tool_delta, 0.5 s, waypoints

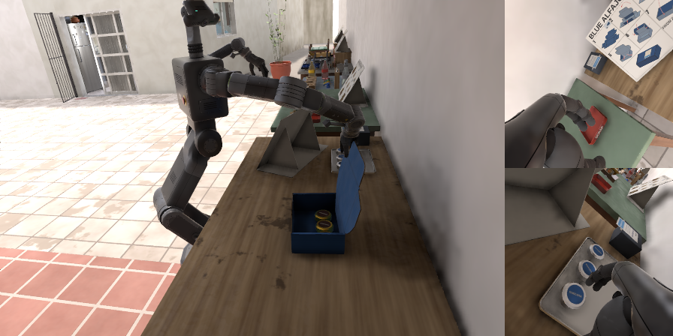R 358 571 1309, 0 100 0, 15 0 99, 76, tips 15 1 124, 23 92 126, 6 92 125, -10 40 66, -22 40 59. L 16 323 1951, 14 97 22, -85 0 53, 44, tips 15 -17 124, 23 -76 125, 6 -76 125, -10 -40 67, -21 -39 59. Base. Camera 664, -3 42 91, 100 8 0

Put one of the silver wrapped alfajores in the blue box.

R498542523500499498501t500501500i500501500m500500500l500500500 L500500500500500500501t500500500i500500500m500500500r500500500l499500499 B500500500
